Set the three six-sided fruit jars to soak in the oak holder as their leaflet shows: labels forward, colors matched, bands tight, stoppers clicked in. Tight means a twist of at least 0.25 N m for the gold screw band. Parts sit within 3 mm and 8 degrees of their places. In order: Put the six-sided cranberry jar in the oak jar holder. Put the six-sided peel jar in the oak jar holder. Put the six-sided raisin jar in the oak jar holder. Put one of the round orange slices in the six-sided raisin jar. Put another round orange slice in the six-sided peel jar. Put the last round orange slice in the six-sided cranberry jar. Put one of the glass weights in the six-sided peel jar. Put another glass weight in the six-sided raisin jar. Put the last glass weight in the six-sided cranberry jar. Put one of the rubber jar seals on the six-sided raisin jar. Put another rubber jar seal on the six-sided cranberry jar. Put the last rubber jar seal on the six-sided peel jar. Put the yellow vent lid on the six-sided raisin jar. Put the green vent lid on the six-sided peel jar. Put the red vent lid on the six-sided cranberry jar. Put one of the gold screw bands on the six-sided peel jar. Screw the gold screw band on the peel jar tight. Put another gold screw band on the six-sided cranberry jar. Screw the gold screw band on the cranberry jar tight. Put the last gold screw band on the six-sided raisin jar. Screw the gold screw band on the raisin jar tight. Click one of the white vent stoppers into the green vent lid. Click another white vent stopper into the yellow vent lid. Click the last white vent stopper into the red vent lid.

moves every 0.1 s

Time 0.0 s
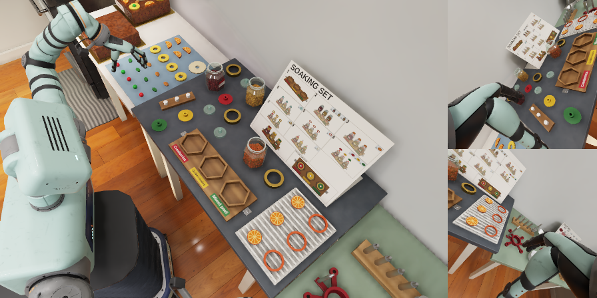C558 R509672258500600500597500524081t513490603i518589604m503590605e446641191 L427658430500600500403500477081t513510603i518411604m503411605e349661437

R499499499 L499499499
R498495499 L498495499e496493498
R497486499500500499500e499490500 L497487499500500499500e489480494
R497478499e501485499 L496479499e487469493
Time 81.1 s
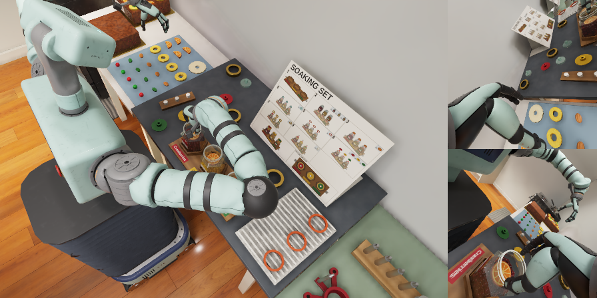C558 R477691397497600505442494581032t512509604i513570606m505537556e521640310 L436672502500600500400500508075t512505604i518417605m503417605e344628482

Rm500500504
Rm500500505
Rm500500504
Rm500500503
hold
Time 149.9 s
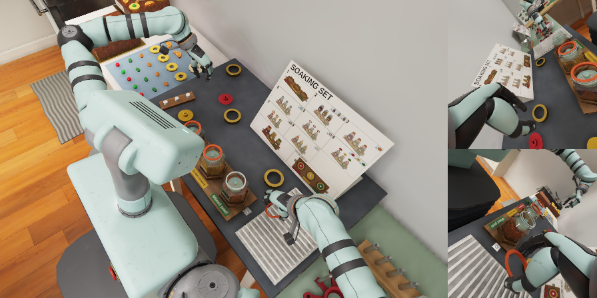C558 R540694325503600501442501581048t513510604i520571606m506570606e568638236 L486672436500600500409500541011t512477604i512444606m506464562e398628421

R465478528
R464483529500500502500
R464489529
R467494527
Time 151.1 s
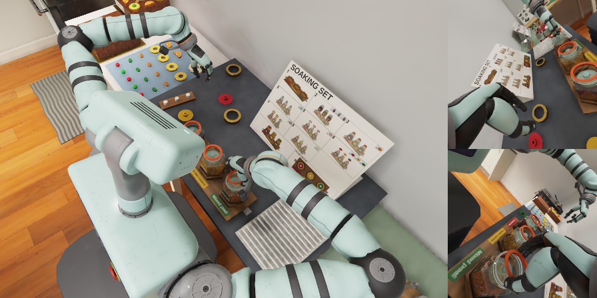C558 R514689347500600500442500581048t513510604i520571606m506570606e571634270 L486672436500600500409500541011t512477604i512444606m506464562e397629421

hold
R499501497t500501500
R498503496
R498504497t500499500
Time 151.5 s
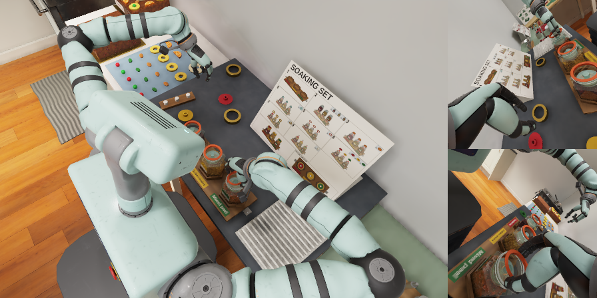C558 R514690347500600500442500581048t513510604i520571606m506570606e571634270 L486673436500600500409500541011t512477604i512444606m506464562e397629421

R499505498t500501500
R499504498
R499502499t500501500
R500501499t500498500i500502500m500502500
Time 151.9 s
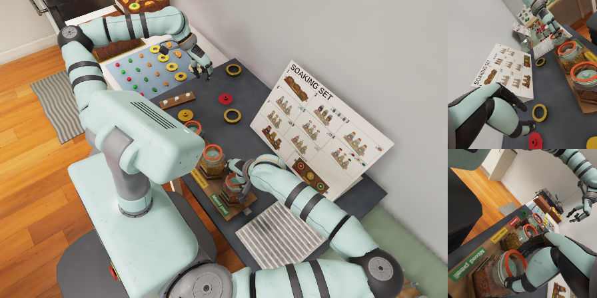C558 R514692347500600500442500581048t513510604i520571606m506570606e571636271 L486673436500600500409500541011t512477604i512444606m506464562e397629421

Rt500493500i500506500m500506500
Rt500490500i500508500m500509500
Rm500509500
Rm500505500
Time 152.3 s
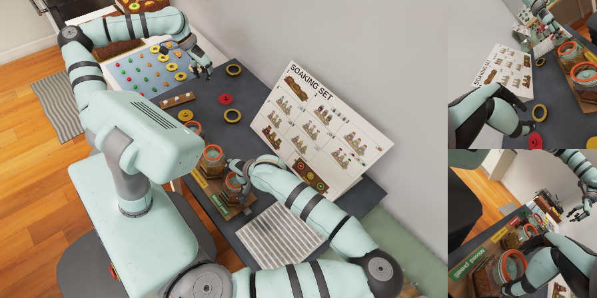C558 R514692347500600500442500581065t513501605i520578606m506579606e571636271 L486673436500600500409500541011t512477604i512444606m506464562e397629421

hold
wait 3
Lt500501500i500499500m499500501
Lt500508502i500490502m499499510
Lt500519502i503479502m498489529
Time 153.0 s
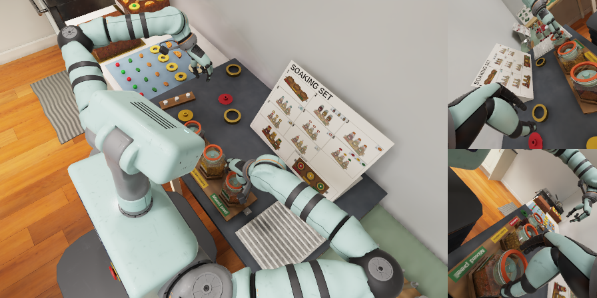C558 R514692347500600500442500581067t513500604i520579606m506579606e571636271 L486673436500600500409500541018t512481605i512438607m505464568e397629421

Lt500528499i506472499m498465539
Lt501526497i506477497m500454533
Li505487497m502458515
Lm502475502
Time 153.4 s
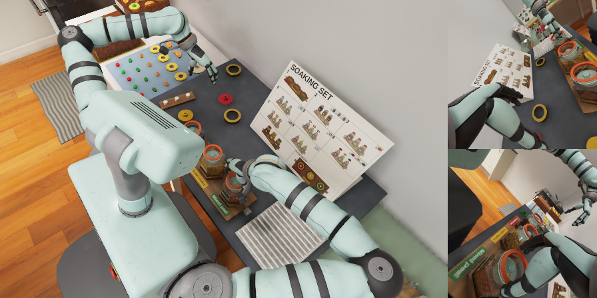C558 R514692347500600500442500581067t513500604i520579606m506579606e571636271 L486673436500600500409500541081t513509604i519412605m505418606e397629421

Lt500503499m501488499
hold
hold
hold
R499492498 L499501498t500490501i500505501m500506500
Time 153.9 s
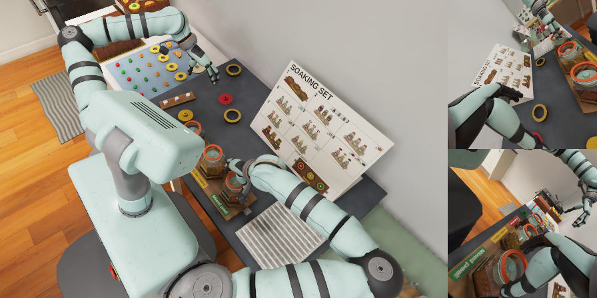C558 R514692347500600500442500581067t513500604i520579606m506579606e571636271 L486673436500600500409500541081t513511603i520411604m505410605e397629421

R500485498500501500500 L497504498t500484501i500511501m500512500
R504477495 L495507499t500484501i500513500m500512500
R510473491500502500500 L494510499t500487500i500511500m500512500
R523479480500505500500 L493514498t500487500i500510500m500512500
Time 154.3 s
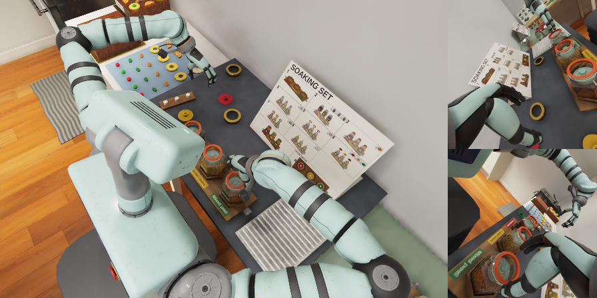C558 R516683345500600500444500583067t513500604i520579606m506579606e570631266 L484676436500600500409500541058t513494604i520425605m505423605e396629421

R536488471500507500500 L491518498t500488500i500512500m500512500
R542492466500508500500 L489521498t500494500i500511500m500512500
R543493465500509500500 L488525498t500496500i500504500m500505500
R544494465499509500500 L486527498500501500500t500498500i500504500m500505500
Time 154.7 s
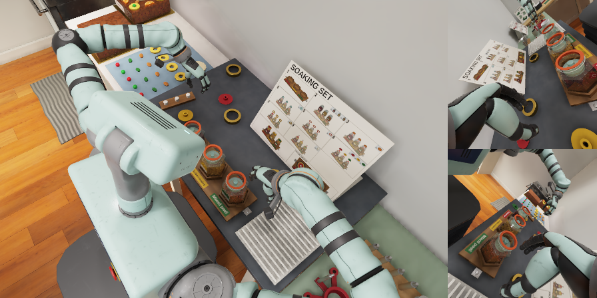C558 R533679332500600501454499589067t513500604i520579606m506579606e568631242 L479687435500600500409500541035t513484604i520437606m505437605e393630420

R544494466499508500500 L485529499i500502500m500501500
R544494466499508500500 L486529499t499500500i500503500m500502500
R544494466499509500500 L486528499t500498500
R544494465499509499500 L487526499t500494499i500504499m500504499
